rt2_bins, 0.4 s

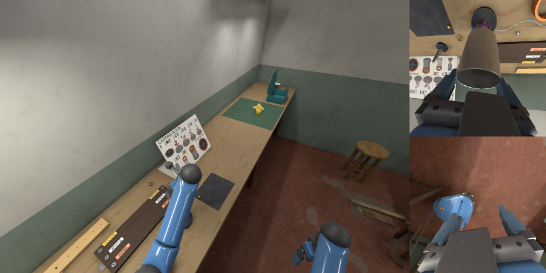R 368 -403 121, 0 0 -100, 0 -100 0, 94. L 593 132 263, 37 34 -87, -68 73 0, 89. Base. Camera 118 0 911, 80 1 -60, 2 -100 0

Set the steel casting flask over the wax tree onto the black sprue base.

0 128 128 128 128 128 128 0 127 127 124 128 128 128 41 128 128 128
